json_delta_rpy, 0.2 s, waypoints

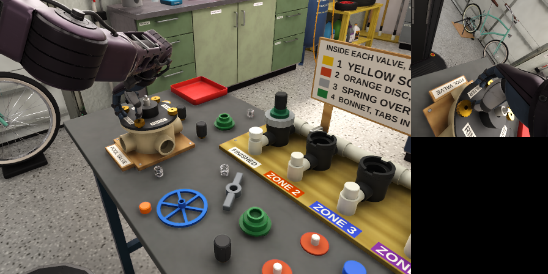R 393 -223 114, 0 1 -100, -12 99 1, 36, tips 10 15 104, 20 63 105, 6 64 105, -8 33 55, -18 33 50. Base. Camera -16 -810 471, 65 54 -53, 62 -78 -5

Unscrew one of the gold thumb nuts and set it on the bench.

{"arm": {"position": {"x": -16.6, "y": -5.0, "z": -0.5}, "rotation": {"roll": 0.1, "pitch": 0.1, "yaw": -0.1}, "grip": 0.42, "thumb": {"thumb_x": 3.1, "thumb_y": 2.4, "thumb_z": 0.2}, "index": {"index_x": 0.5, "index_y": 0.1, "index_z": 0.1}, "middle": {"middle_x": 0.0, "middle_y": -0.2, "middle_z": 0.0}, "little": {"little_x": -0.3, "little_y": 0.5, "little_z": -0.4}}, "base": {"forward": 0.0, "left": 0.1, "turn_left": 0.0}}
